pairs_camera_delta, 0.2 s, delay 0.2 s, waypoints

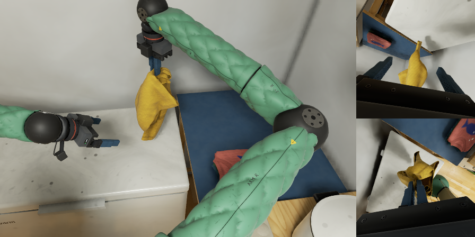R -77 -162 906, -3 69 73, 76 49 -44, 7. L -238 43 884, 57 9 82, -65 -57 51, 110. Camera 945, 3 -69 -73

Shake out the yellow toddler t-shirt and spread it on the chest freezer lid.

R: position x=-2 y=+0 z=+0 rotation rx=+0.3 ry=-0.4 rz=-0.4 grip=-2 | L: position x=-2 y=+0 z=+0 rotation rx=-0.1 ry=-0.2 rz=+0.0
